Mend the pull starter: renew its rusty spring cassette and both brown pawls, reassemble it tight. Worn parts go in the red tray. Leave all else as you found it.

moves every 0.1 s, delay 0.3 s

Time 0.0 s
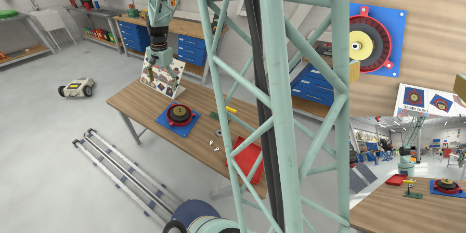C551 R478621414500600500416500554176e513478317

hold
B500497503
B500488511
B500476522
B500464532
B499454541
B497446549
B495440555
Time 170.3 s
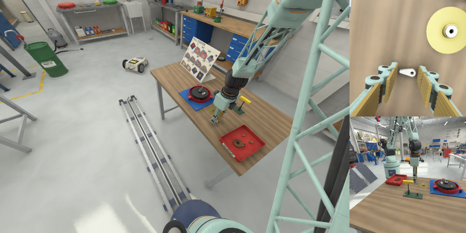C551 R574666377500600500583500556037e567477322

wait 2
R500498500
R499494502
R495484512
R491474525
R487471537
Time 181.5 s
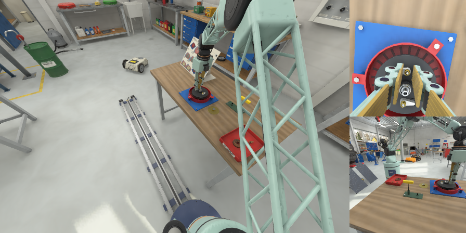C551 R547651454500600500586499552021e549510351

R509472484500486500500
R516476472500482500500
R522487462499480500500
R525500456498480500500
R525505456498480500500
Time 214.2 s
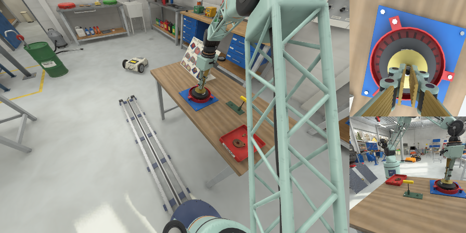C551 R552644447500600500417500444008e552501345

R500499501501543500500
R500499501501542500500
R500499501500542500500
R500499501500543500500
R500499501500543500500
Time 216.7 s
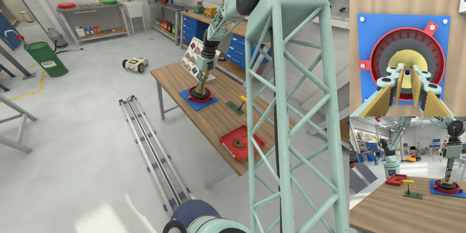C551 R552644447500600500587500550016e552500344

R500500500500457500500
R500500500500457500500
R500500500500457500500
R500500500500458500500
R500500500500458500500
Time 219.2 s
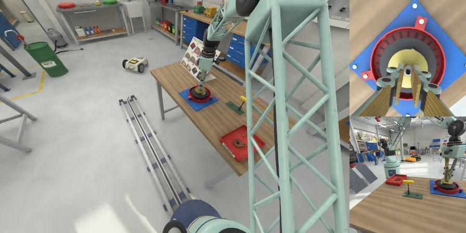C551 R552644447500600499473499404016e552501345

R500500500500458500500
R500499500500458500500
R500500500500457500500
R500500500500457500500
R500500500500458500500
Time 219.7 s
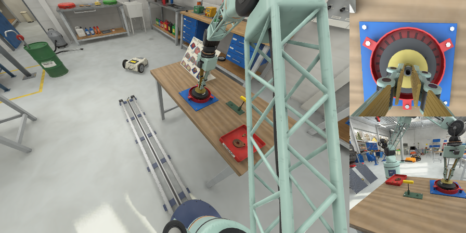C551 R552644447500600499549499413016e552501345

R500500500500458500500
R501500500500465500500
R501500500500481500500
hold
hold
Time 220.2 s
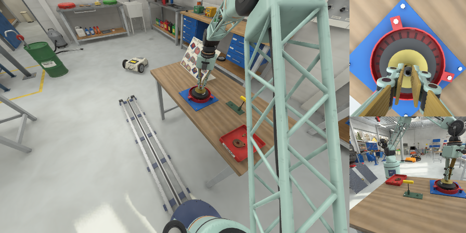C551 R552644447501600500596499472016e551501345

hold
R499501500500518500484
R499501500500535500500
R499500500500543500500
R500500500500543500500
R500499500501543500500
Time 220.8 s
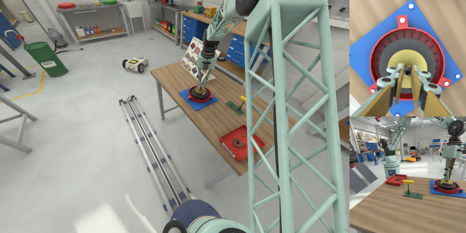C551 R552644447501600500596499473016e551501345

R500499500501543500500
R499499500500542500500
R499499500500542501500
R499499500500543501500
R499499500500543500500
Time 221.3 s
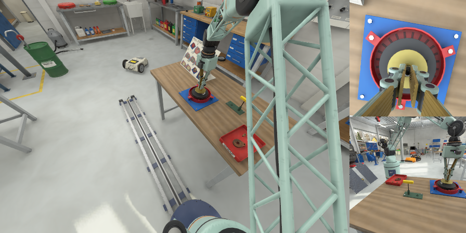C551 R552644447501600500549500413008e552500344

R499499500500543500500
R499499500500543500500
R499499500500542501500
R499499501500542501500
R499499501500542500500
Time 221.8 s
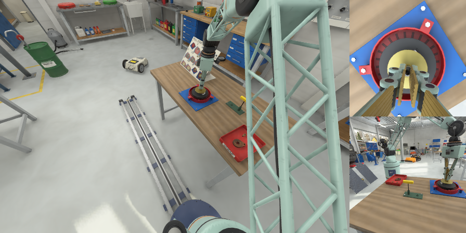C551 R552644446501600499473500404008e552501344

R499499501500543500500
R499499501501543500500
R499499501501542501500
R499499501501542501500
R500499501500543500500
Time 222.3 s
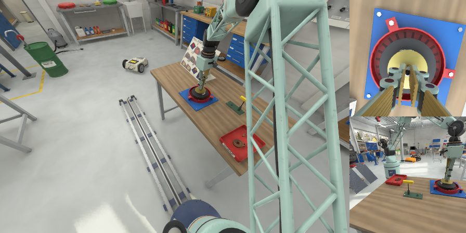C551 R552644446500600499409500458008e552501345

R500499501500543500500
R499499501500542500500
R499499501500542501500
R500499501500543500500
R500499501501543500500
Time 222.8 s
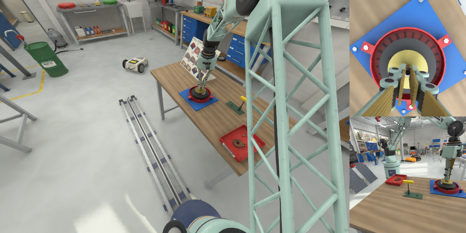C551 R552644446500600500404500526008e552500344

R500499501501543500500
R500499501501542500500
R500499501500542501500
R500499501500543500500
R500499501500543500500
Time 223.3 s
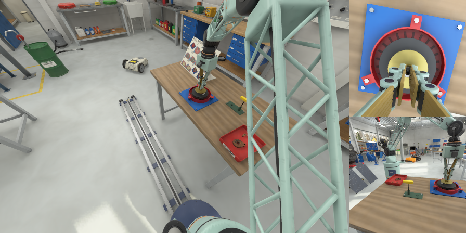C551 R552645447500600500450500587008e552500344

R500498500500543500500
R500498500501542500500
R500498500501542500500
R500498500500542500500
R500498500500543500500
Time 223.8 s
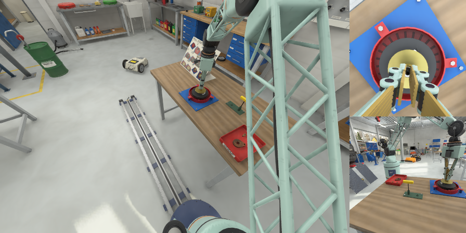C551 R552645446500600500526500597008e551501345

R500498500500543500510
R500498500501542500507
R500498500500532500500
R500499499500501500500
R500502500500472500500
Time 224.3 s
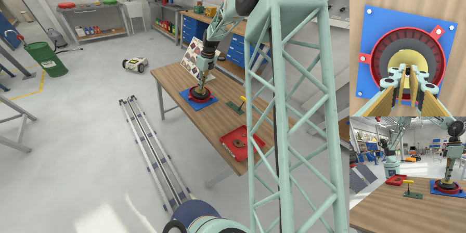C551 R552645447500600500587500550008e552501345

R500501500500458500500
R500500500500456500500
R500500500500457500500
R500500500500457500500
R500500500500457500500
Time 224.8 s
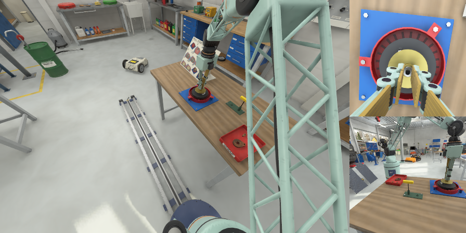C551 R552644447500600500582500557016e552500344

R500500500500458500500
R500500500500458500500
R500500500500457500500
R500501500500457500500
R500500500500457500500
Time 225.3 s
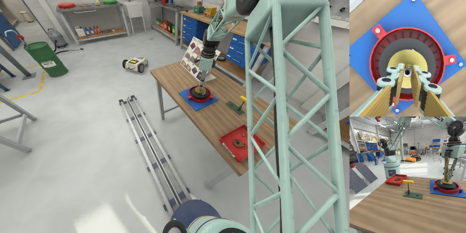C551 R552644447500600500510499599016e552500344

R500499500500458500500
R500500500500458500500
R500500500500458500500
R500500500500458500500
R500500500500457500500
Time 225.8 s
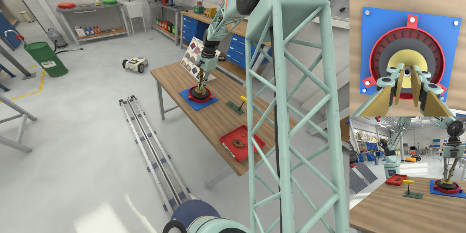C551 R552644447500600501443499582016e552500344

R500500500500457500500
R500500500500457500500
R500500500500458500500
R500500500500458499500
R500500500500457499500
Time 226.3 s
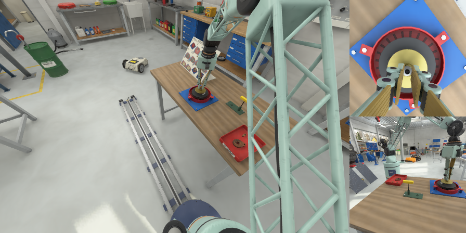C551 R552644447499600500402499518016e552500344

R500500500500457500500
R500500500500457500500
R500500500500458500500
R499500500500458500500
R500500500500458500500
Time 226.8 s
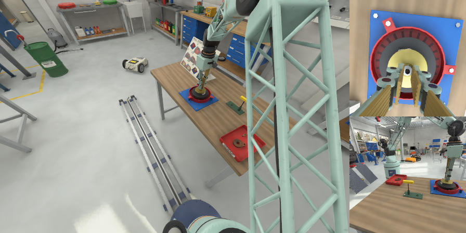C551 R552644447500600500418500443016e552500344

R500500500500457500500
R500500500500457500500
R501500500500457500500
R500500500500458500500
R500500500500458500500
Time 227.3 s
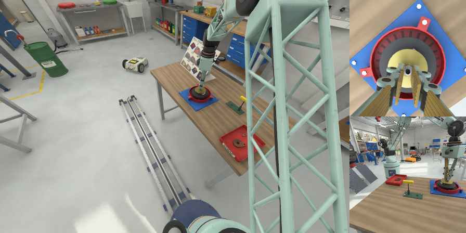C551 R551644447500600500481500402016e552501345

R500500500500458500500
R500500500500458500500
R500500500500457500500
R500500500500457500500
R500500500500457500500
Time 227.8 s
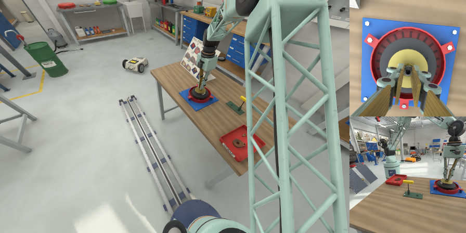C551 R552644447500600500556500417016e552501345

R500500500500465500500
R500500500500482500500
hold
hold
hold
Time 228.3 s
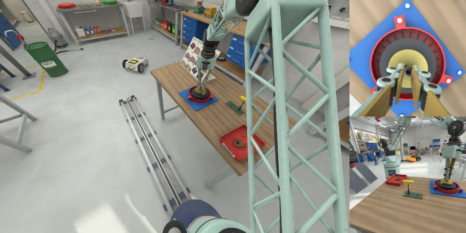C551 R552644447500600500597500477016e551500345

hold
R501499500500517500484
R501499500500535500500
R500499500500543500500
R500500500500543500500
R500500500500542500500
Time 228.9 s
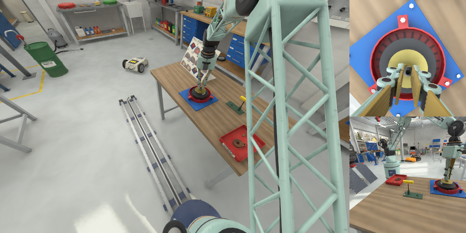C551 R552644447500600500596500473015e552501344

R500500500500543500500
R500500500500543500500
R500500500500543500500
R500500500500542500500
R500500500500542500500
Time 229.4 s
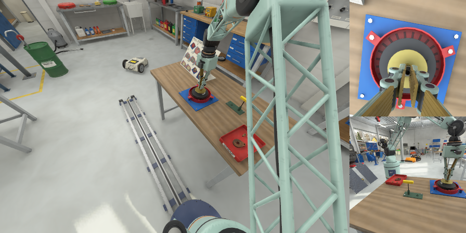C551 R552644447500600500549500413008e552501345

R500500500500543500500
R500500500500543500500
R500500501500542500500
R500500501500543500500
R500500501500543500500
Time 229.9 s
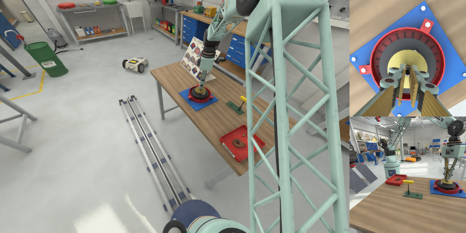C551 R552644447500600500473500404008e552501345

R500500501500542500500
R500500501500542500500
R500500501501543500500
R500500501501543500500
R500499501500543500500
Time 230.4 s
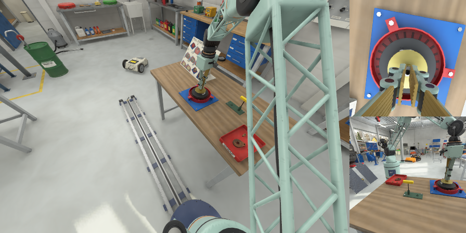C551 R552644446500600499413499450008e552501345

R500499501499542500500
R500499501500542500500
R500499501501542500500
R500499501501543500500
R501499501500543500500
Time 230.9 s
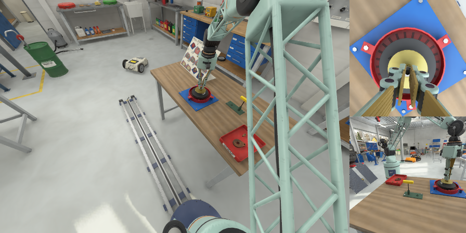C551 R552644446500600499404500526008e552501345

R501499501500543500500
R501499501500543500500
R500499501501542500500
R500499501501542499500
R501499501500542499500
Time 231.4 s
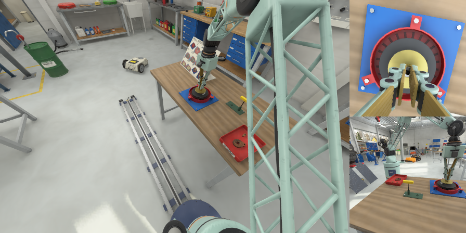C551 R552644446500600500450500587008e552500344

R501499501500543500500
R501499500500543501500
R501499500501543500500
R501499500500542500500
R501499500500542499500
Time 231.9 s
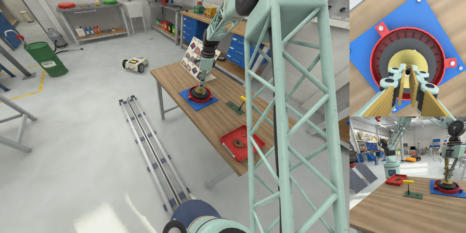C551 R552644446501600500526500597008e551501344

R501499500500543500510
R500499500500543500508
R501499500500532500500
R500499500500501499500
R500500500500472500500
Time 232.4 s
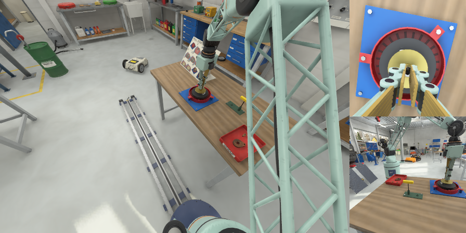C551 R552644447500600500586500550008e552500344

R499501500500459500500
R500500500500457500500
R500500500500457500500
R500500500500458500500
R500500500500458500500
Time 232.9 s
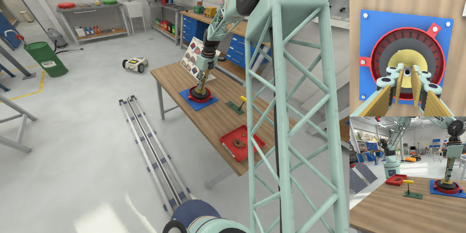C551 R552644447500600500583500556016e552500344

R500500500500458500500
R500500500500457500500
R500501500500458500500
R500500500500458500500
R500500500500458500500
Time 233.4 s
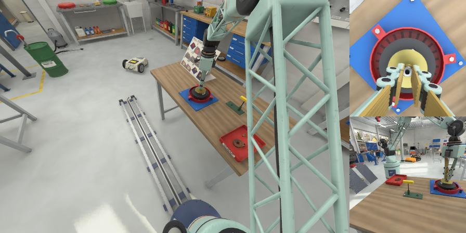C551 R552644447500600500519500598016e552500344

R500500500500458500500
R500500500500458500500
R500500500500458500500
R500500500500458500500
R500500500500458500500
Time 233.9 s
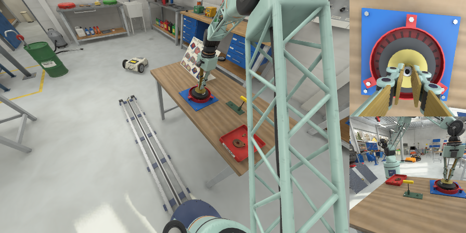C551 R552644447500600500445500584016e552500344

R500500500500458500500
R500500500500458500500
R500500500500458500500
R500500500500458500500
R500500500500463500500
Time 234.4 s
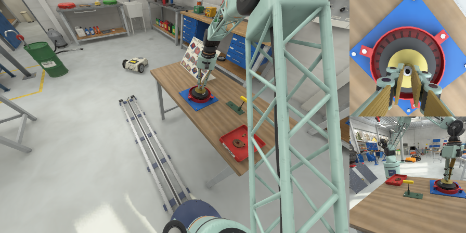C551 R552644447500600500402500522016e552500344

R500500500500478500500
hold
hold
R500500499500518500484
R500500499500535500500
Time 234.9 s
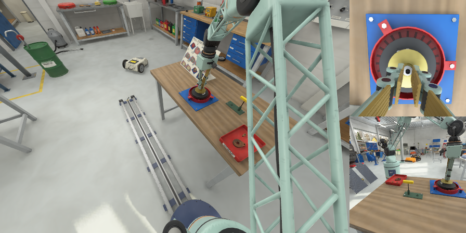C551 R552644447499600500410499457016e552500344

R500499499500542500500
R500500500500543500500
R500499500500542500500
R500499500500542500500
R500499500500542500500
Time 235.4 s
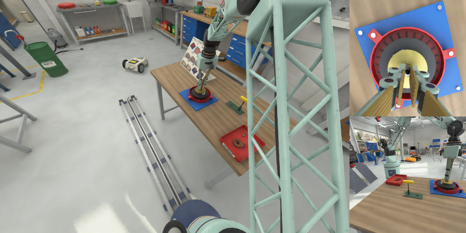C551 R552644446499600500400499495009e552500344

R500499500500542500500
R500499500500542500500
R501499500500542500500
R501499500500542500500
R501499500500542500500
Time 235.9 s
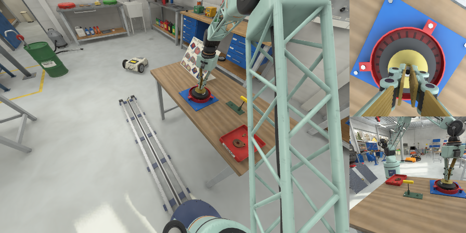C551 R552644446500600501425500566008e552500344

R500499500500542500500
R500499500500542500500
R501499499500542500500
R501499499500542500500
R501499499500542500500
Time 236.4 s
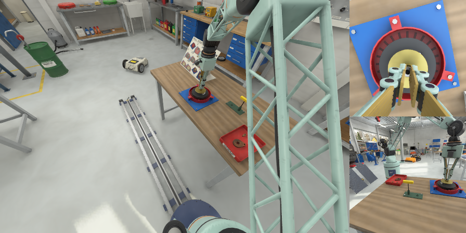C551 R552644446500600500501500600008e552500344

R501499499500543500500
R501499499500542500500
R501499499500542500500
R501499499500542500500
R501499499500539500500
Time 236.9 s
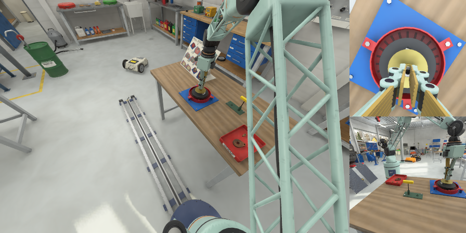C551 R552644446500600500565500576008e552500344

R501499499500525500500
hold
hold
hold
R500500500500500500500
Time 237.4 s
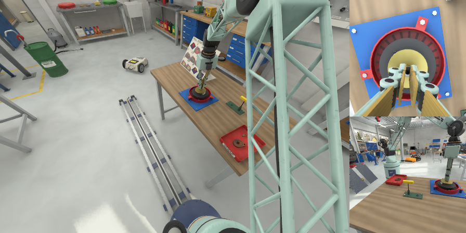C551 R552644446500600500598500519008e552500344

hold
hold
hold
R500500500500500500510
hold
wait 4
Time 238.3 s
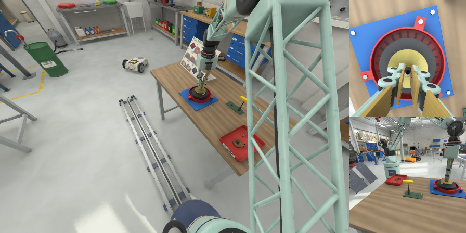C551 R552644447500600500599500517018e552500344

R501495500
R502489499500497500526
R507483496500486500500
R513482492500474500500
R520483488499466500500
R524485486499462500500
R527489485499461500500
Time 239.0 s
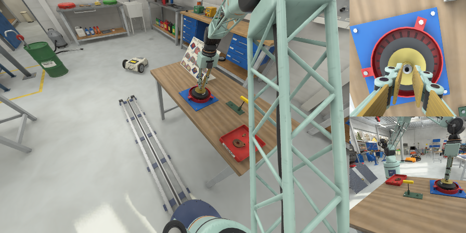C551 R553640446500600500597500525028e552498343

R529491483500461500500
R528492483500461500500
R529493483499462500500
R528494484499462499500
R528495484499463499500
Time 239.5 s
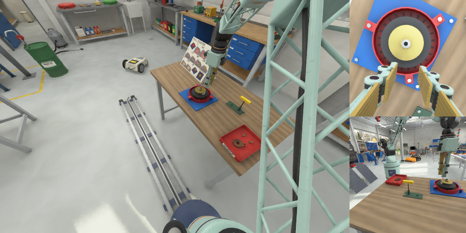C551 R565633439500600501560499580045e559490336

R527495484499463499500
R528495484499463499500
R528496484499463499500
R527496484499464500500
R527496484499464500500
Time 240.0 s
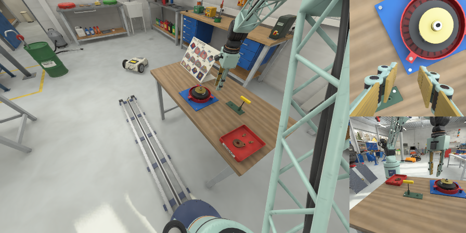C551 R580630430500600501495499600045e567484330

R527498483499463499500
R528498483500463499500
R528497484500463499500
R528497484499463499500
R527498484499463499500
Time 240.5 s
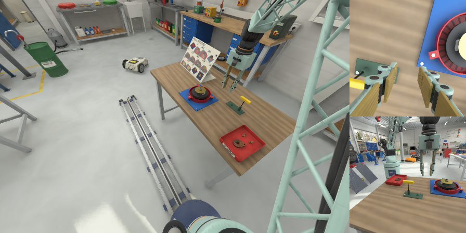C551 R595628422499600501433499575045e575480324

R528499484499464499500
R528499483499464500500
R528499483499463500500
R528500484500463499500
R526501485500465499500
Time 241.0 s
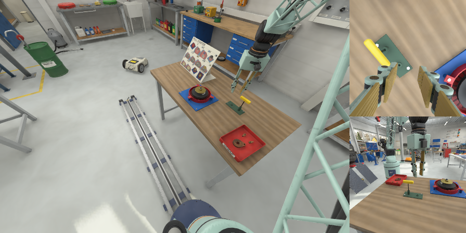C551 R611627413499600501400499510045e584477318

R520502488500472499500
R514503491499480499500
R507501496499490499500
hold
R500500500
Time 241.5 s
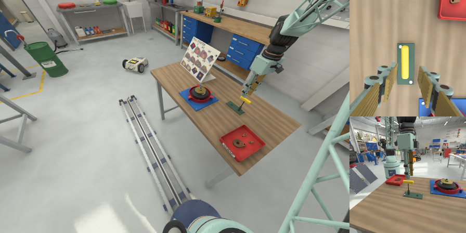C551 R624628406499600501412499452045e590475315

hold
hold
hold
R500499500
hold
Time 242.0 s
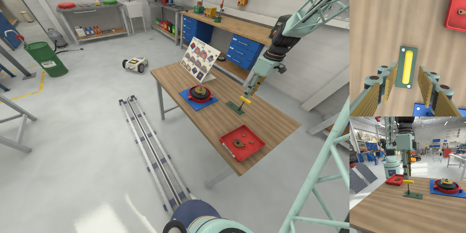C551 R625628405500600500415500447045e591476315

hold
hold
R500512500
R501522500500499500500
R501525500
R500518500
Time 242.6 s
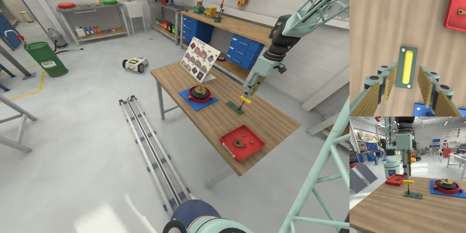C551 R625628405500600500415500447045e591476315

R500513500
R500511500
R500508499
R500506500
hold
